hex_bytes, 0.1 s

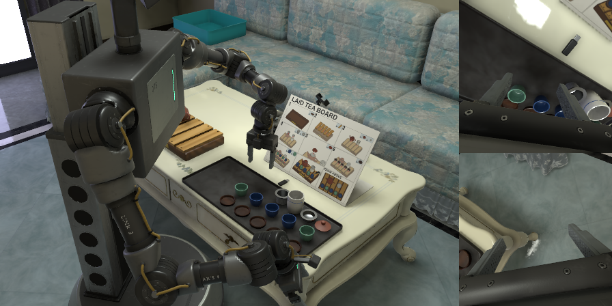R 204 957 794, 49 87 4, -8 9 -99, 110. L 120 941 1394, -2 100 -5, 85 -2 -52, 79. Base. Camera 1505, 0 54 84, 100 0 0

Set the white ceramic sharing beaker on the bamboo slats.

8008008008008008000007A292281780681782A492800800800
